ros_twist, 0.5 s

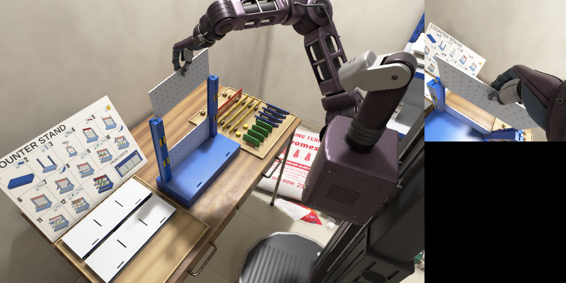R 553 -80 422, 7 20 -98, 98 -18 4, 0, tips 12 34 105, 20 46 105, 5 45 106, -8 35 48, -18 35 44. Base. Camera 172 545 873, 29 -64 -72, -91 -41 0

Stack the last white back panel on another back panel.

twist: {linear: {x: -0.003, y: -0.010, z: -0.022}, angular: {x: 0.12, y: -0.01, z: 0.00}}
gripper: {position: 0.000}
thumb: {thumb_x: 0.000, thumb_y: 0.000, thumb_z: 0.000}
index: {index_x: 0.000, index_y: 0.000, index_z: 0.000}
middle: {middle_x: 0.000, middle_y: 0.000, middle_z: 0.000}
ring: {ring_x: 0.000, ring_y: 0.000, ring_z: 0.000}
little: {little_x: 0.000, little_y: 0.000, little_z: 0.000}
cmd_vel: {linear: {x: 0.000, y: 0.000}, angular: {z: 0.000}}
